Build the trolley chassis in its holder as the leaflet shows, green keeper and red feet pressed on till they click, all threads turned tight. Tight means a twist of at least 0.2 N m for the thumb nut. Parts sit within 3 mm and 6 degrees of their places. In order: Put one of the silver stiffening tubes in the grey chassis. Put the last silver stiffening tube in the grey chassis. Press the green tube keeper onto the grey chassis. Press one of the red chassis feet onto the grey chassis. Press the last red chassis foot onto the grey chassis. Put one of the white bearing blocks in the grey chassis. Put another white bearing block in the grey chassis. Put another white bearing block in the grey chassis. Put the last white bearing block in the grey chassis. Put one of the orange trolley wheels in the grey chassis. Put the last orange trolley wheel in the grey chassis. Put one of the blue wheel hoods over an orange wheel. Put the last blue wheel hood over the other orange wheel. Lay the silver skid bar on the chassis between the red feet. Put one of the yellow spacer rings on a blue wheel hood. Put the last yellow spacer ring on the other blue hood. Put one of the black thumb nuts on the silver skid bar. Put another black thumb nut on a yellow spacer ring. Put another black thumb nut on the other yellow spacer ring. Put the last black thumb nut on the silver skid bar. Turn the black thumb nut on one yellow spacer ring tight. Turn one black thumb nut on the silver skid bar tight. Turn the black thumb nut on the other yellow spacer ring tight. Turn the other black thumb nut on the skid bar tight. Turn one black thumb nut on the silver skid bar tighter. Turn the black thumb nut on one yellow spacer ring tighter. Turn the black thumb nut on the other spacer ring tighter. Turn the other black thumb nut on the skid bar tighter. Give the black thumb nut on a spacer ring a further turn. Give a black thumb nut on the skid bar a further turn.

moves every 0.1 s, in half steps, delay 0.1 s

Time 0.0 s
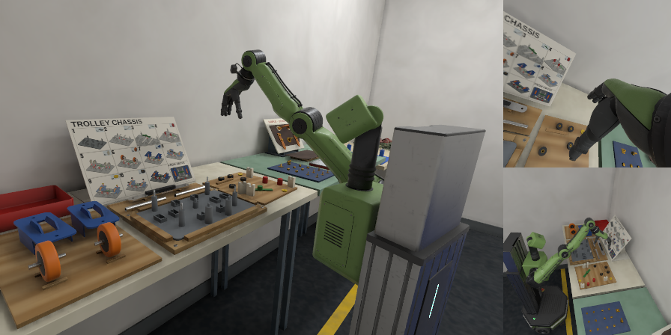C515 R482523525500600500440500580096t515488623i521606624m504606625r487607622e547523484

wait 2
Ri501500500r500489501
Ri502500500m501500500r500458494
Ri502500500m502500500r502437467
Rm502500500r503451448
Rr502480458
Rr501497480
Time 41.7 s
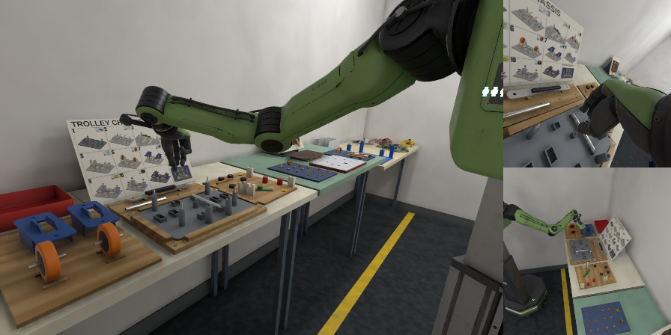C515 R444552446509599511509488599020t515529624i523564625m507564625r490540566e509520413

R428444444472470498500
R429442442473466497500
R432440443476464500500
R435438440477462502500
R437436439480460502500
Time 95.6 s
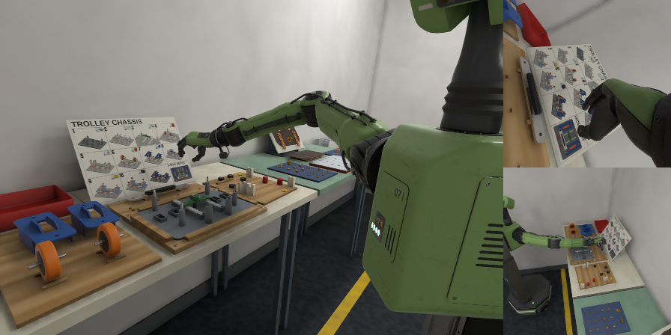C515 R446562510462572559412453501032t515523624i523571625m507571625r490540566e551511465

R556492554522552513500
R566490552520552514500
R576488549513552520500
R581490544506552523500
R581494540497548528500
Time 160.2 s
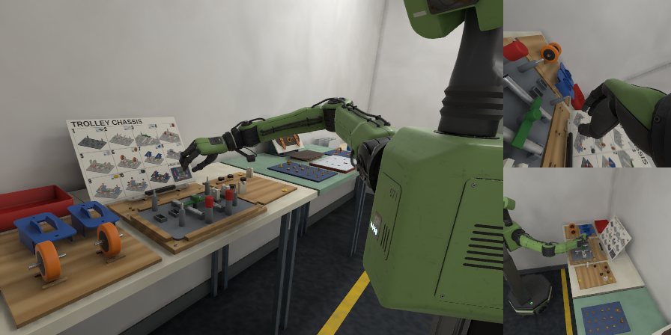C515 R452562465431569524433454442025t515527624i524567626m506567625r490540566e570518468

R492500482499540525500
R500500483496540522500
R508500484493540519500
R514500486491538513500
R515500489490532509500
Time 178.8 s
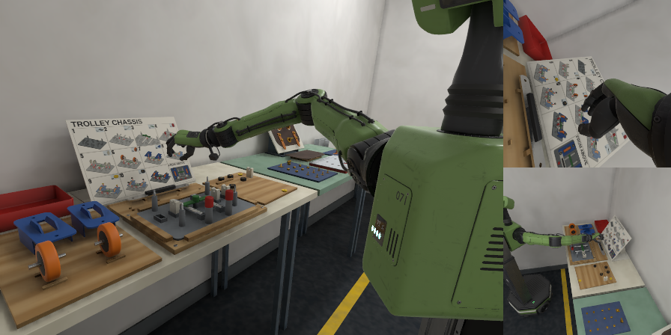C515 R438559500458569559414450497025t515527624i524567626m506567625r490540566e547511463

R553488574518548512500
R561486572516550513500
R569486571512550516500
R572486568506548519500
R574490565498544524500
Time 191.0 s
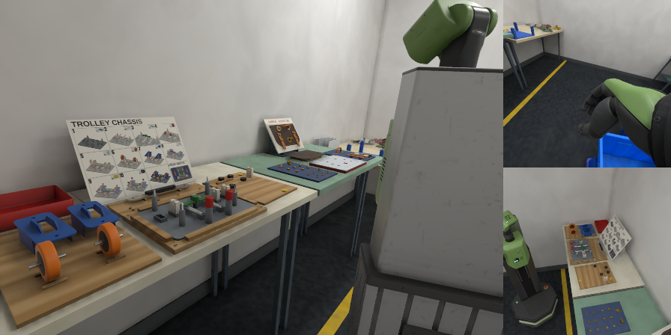C515 R798565427475593528572498569026t515526624i524567626m506568625r490540566e723519384

B500500521
R499500506 B500500527
B500500532
B500500537
R499500502 B500500543
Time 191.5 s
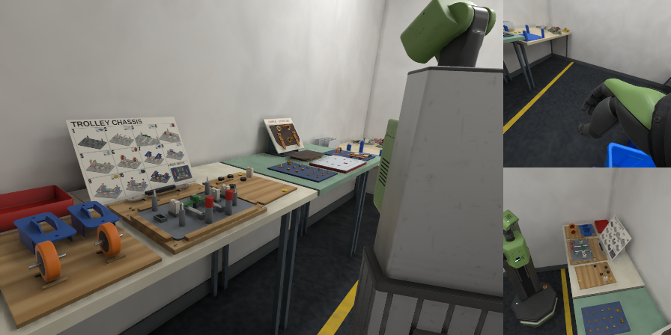C515 R791565449472593525564498577026t515526624i524567626m506568625r490540566e721519398

B500500548
B500500553
R497498501 B500500558
B500500562
B500500566
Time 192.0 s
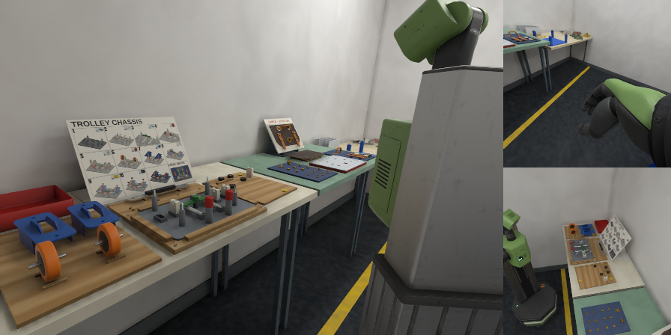C515 R774565485468593520549498587026t515526624i524567626m506568625r490540566e714519424

R497500501500500500500 B500500570
B500500574
B500500576
B500500578
B500500580
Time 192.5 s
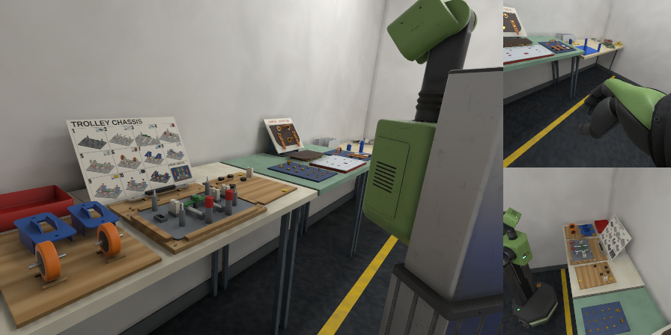C515 R738565531464593510523498597026t515526624i524567626m506568625r490540566e697519456

B500500583
R498498501 B500500584
B500500584
B500500585
B500500585
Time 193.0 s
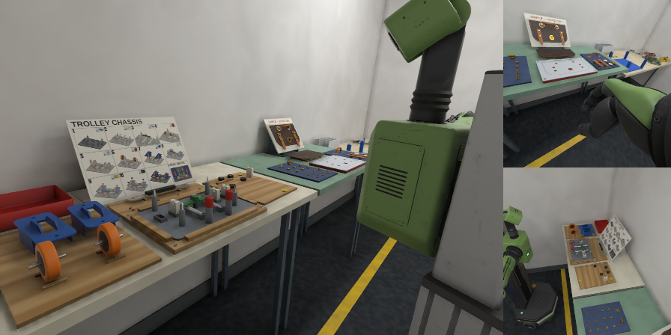C515 R682565569462593498491498600026t515526624i524567626m506568625r490540566e666519485

B500500584
B500500582
B500500581
B500500579
B500500577
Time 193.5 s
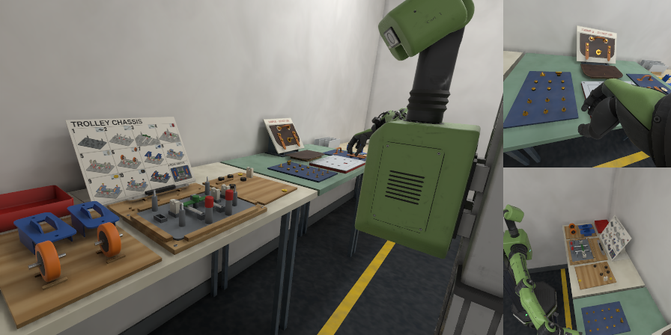C515 R618565587465593487460498592026t515526624i524567626m506568625r490540566e630519503

B500500574
B500500571
R502500498 B500500567
B500500563
B500500558
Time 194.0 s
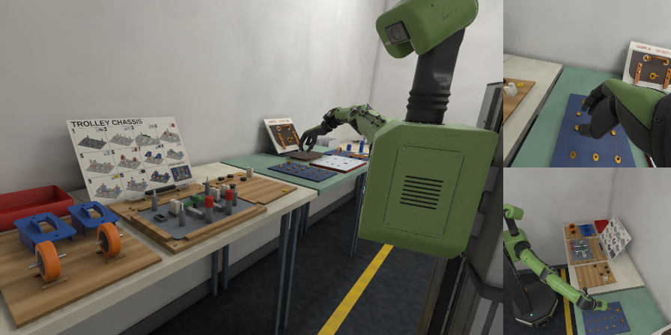C515 R561565586470593477437498578026t515526624i524567626m506568625r490540566e596519508

B500500554
B500500549
R502498500 B500500544
B500500538
B500500532
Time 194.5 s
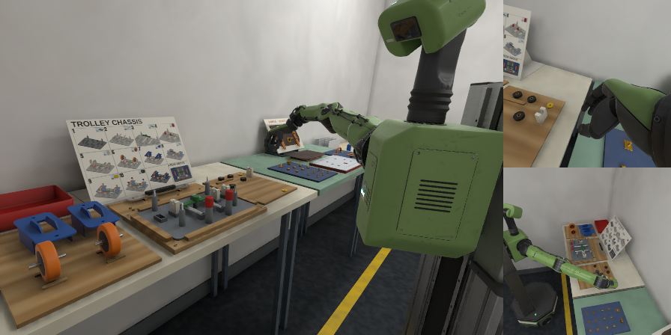C515 R522565577475593472423498564026t515526624i524567626m506568625r490540566e572519506

B500500527
R502500501 B500500521
B500500515
R504500502 B500500508
hold
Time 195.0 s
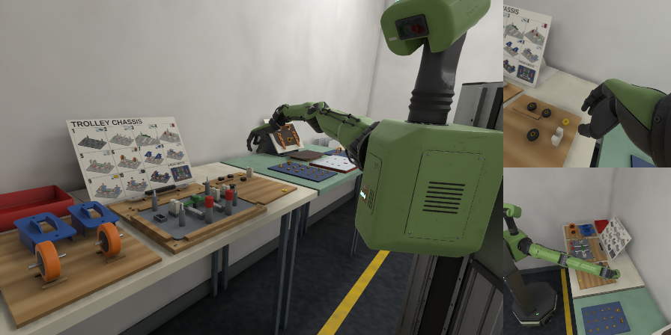C515 R506565570477593470418498558026t515526624i524567626m506568625r490540566e563519505

hold
hold
hold
R505518502499504497500
R511538505498506495500
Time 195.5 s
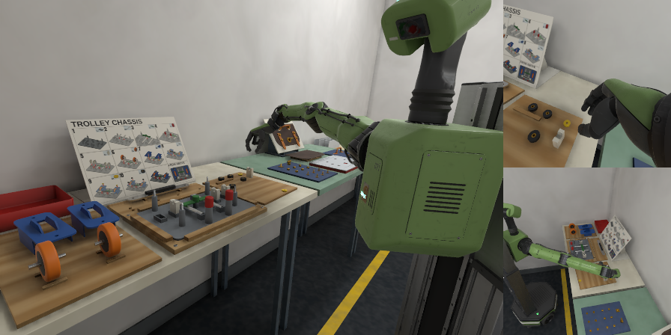C515 R506566570477593470419499559026t515526624i524567626m506568625r490540566e563520505

R509544504498506495500
R504540502499504497500
R502534501
R501528498502502501500e506508501
R500516500
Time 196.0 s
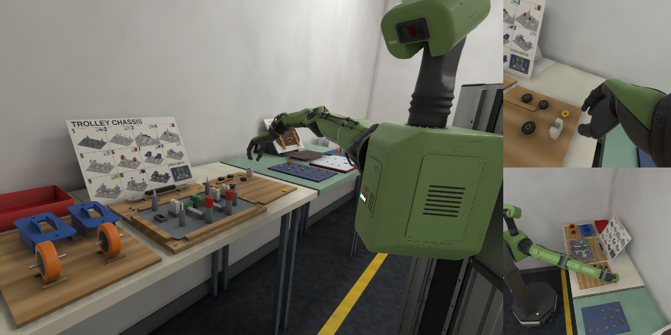C515 R508577571478593470421501562026t515526624i524567626m506568625r490540566e565524505

hold
R499502497
hold
hold
hold
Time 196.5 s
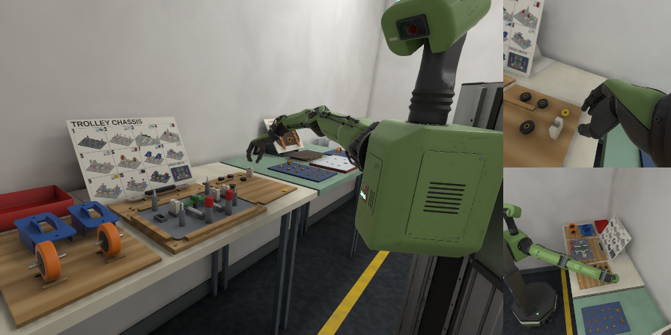C515 R508578571478593471421501562026t515526624i524567626m506568625r490540566e566523506

hold
R504512502497508501500
R505526504492514503500
R504532502495512502500
R502530501503506499500
R500526500e504504502
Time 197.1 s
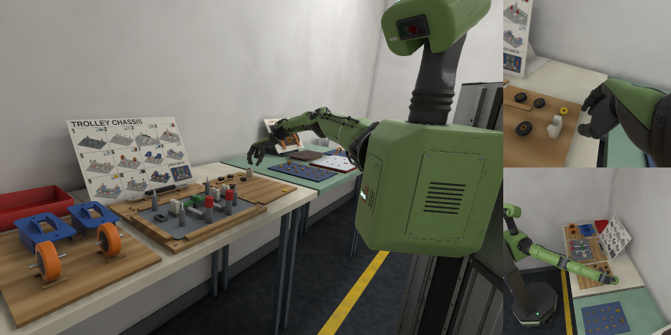C515 R508584572475592471426501568026t515526624i524567626m506568625r490540566e568524506

R499520497503500499500
R500512500
hold
hold
hold
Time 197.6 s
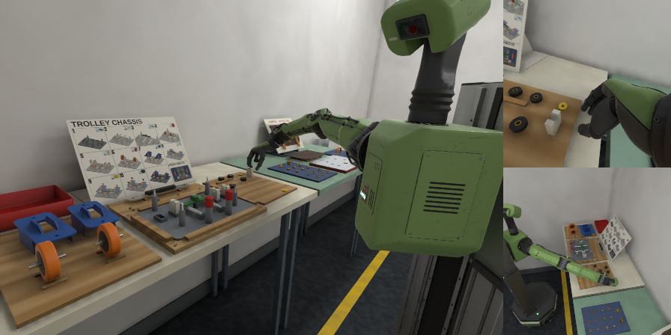C515 R508587571475593472426501568026t515526624i524567626m506568625r490540566e568525506

hold
R499478502500498500500
R499458502497494501500
R498454499e490490498
R501462498498496499500
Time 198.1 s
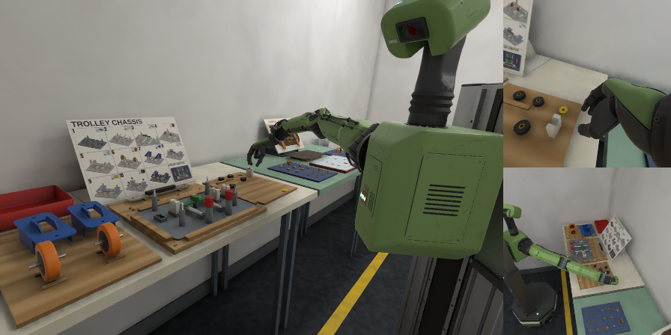C515 R508580572476592470425502566026t515526624i524567626m506568625r490540566e566524506

R501476498
hold
hold
hold
hold
R501516498499502502500
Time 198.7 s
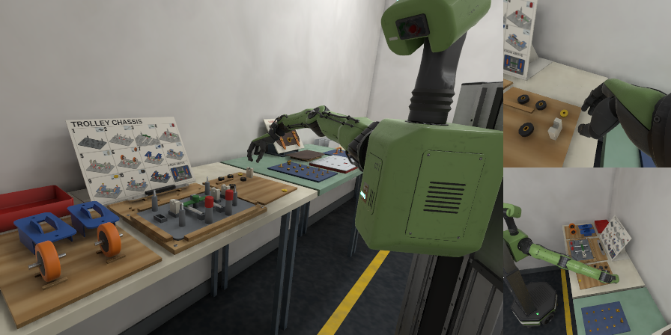C515 R508577571476592469424502565026t515526624i524567626m506568625r490540566e566523506

R503534499499504502500
R503536499502504501500
R500530500
R499524497503502499500
R499518497503500499500
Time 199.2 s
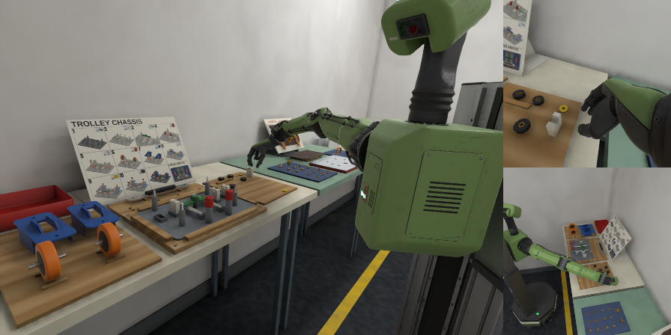C515 R508585571475592471426501567026t515526624i524567626m506568625r490540566e568525506

R500510500503500499500
hold
hold
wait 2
Rt500506500i500494500m500495500
hold
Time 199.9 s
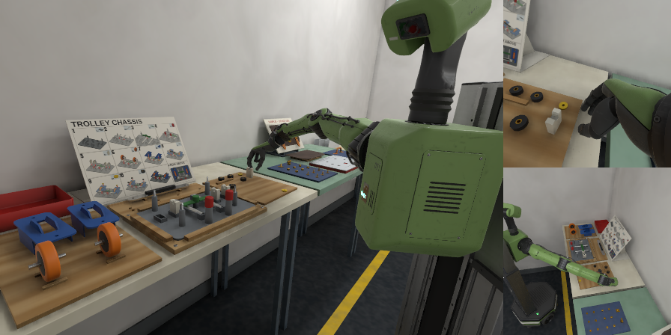C515 R508587571475593472426501567026t515526624i524567626m506568625r490540566e568525506

Rt500505500i500493500m500494500
Rt500505500i499493500m500494500
Rt500505500i500493500m500494500
Rt500505500i500493500m500494500
Rt500505500i500494500m500494500
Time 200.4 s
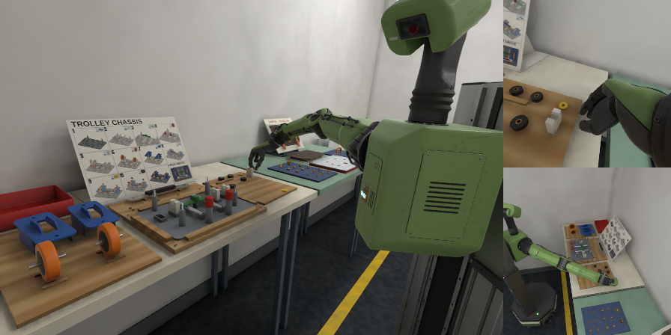C515 R508587571476593472426501567005t515536625i524555626m506557626r490540566e568525506

Rt500505500m500494500
R500486500500498500500t500505500
R500466500497496501500t500503499i499497499m500498499
R500442500497494501500t501507498i499496498m500496498r500500499
R500422500498492499500t501512496i498494498m500494497r500500497
